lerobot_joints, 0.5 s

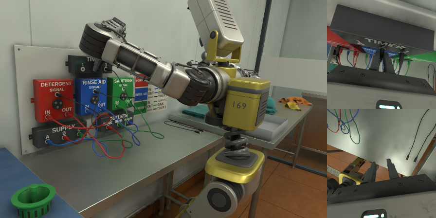R joints 146 96 -119 129 115 -95 17, 298 -306 279, 13 34 -93, 41 -87 -26, 30. L joints 117 39 -93 95 -96 79 -128, 553 157 379, 59 -5 -81, -9 -100 0, 12. Torso joints 376. Base. Camera -264 831 460, 54 -81 -24, -82 -57 8
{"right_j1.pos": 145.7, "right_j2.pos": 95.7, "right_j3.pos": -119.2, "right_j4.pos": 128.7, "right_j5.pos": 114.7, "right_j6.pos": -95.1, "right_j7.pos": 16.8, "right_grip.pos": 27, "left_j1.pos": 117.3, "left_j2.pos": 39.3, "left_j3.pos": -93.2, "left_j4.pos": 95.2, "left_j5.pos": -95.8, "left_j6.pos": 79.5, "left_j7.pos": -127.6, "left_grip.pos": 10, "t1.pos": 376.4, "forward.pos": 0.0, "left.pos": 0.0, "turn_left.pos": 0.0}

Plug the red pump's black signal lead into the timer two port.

{"right_j1.pos": 145.7, "right_j2.pos": 95.7, "right_j3.pos": -119.2, "right_j4.pos": 128.7, "right_j5.pos": 114.7, "right_j6.pos": -95.2, "right_j7.pos": 16.8, "right_grip.pos": 27, "left_j1.pos": 117.3, "left_j2.pos": 39.4, "left_j3.pos": -93.1, "left_j4.pos": 95.3, "left_j5.pos": -95.7, "left_j6.pos": 79.5, "left_j7.pos": -127.6, "left_grip.pos": 26, "t1.pos": 376.4, "forward.pos": 0.1, "left.pos": 0.0, "turn_left.pos": 0.0}
